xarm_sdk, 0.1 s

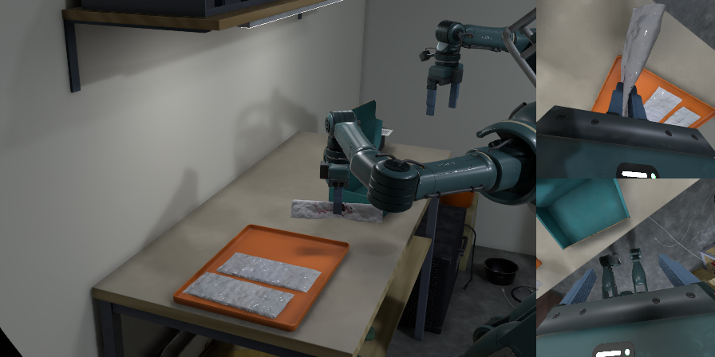R 402 -110 283, 0 0 -100, 0 -100 0, 110. L 385 366 124, -1 0 -100, -60 80 0, 10. Base. Camera -474 1485 738, 65 -67 -36, -71 -70 1
right.set_servo_cartesian([401.7, -110.4, 283.3, -179.9, 0.0, -0.1])
right.set_gripper_position(850)
left.set_servo_cartesian([385.2, 366.5, 123.9, 179.8, -0.3, -143.0])
left.set_gripper_position(75)
base.move(0.0, 0.0, 0.0)

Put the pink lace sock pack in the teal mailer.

right.set_servo_cartesian([401.7, -110.4, 283.2, -179.9, 0.0, -0.1])
left.set_gripper_position(106)
